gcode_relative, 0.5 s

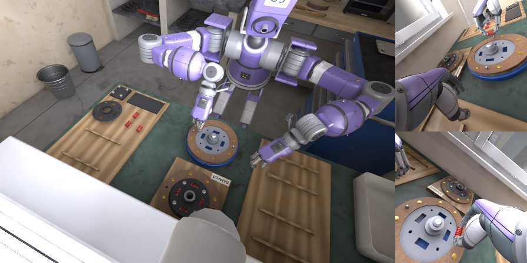R 481 -80 97, 0 0 -100, 100 -1 0, 13, tips 15 27 124, 15 65 125, 7 45 63, -10 42 56. L 522 188 72, 0 0 -100, -69 72 0, 43, tips 14 -18 124, 23 -75 126, 6 -76 126, -10 -40 66. Base. Camera 960 51 730, -57 -17 -80, -39 92 7

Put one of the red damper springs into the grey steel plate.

T1 G91 G1 X1.2 Y9.0 Z-28.4 A0.0 B-0.2 C-0.5 S0.0
T2 G91 G1 X0.0 Y0.0 Z0.0 A0.0 B0.0 C0.0 S43.2
